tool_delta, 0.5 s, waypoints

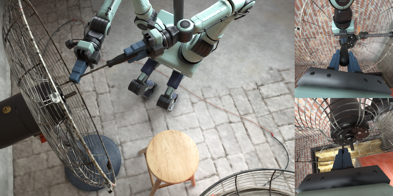R -238 710 395, -30 2 -95, 2 100 2, 5. L -59 705 485, -89 2 -46, 13 97 -20, 26. Camera 1775, 0 91 42, 100 -1 0

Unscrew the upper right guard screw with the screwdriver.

R501500501500500500495 L501499501499501350474
